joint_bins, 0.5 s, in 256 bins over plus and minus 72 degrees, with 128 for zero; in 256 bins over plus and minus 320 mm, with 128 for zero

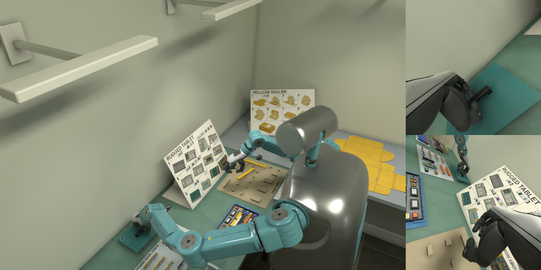R joints 35 40 -24 124 50 -86 10, 460 -190 110, -1 0 -100, 82 57 0, 8, tips 18 30 106, 18 64 108, 7 43 74. L joints 73 36 -77 63 51 -48 37, 673 281 18, 1 0 -100, -100 0 -1, 2, tips 18 -34 106, 19 -58 108, 6 -43 67. Torso joints 293. Base. Camera -81 919 1145, 46 -70 -55, -84 -54 -2

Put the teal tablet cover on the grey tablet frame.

128 128 128 128 128 128 128 22 128 128 128 128 128 128 128 128 128 137 141 128 154 130 113 136 0 128 128 128 128 128 128 128 128 127 128 128 128 128
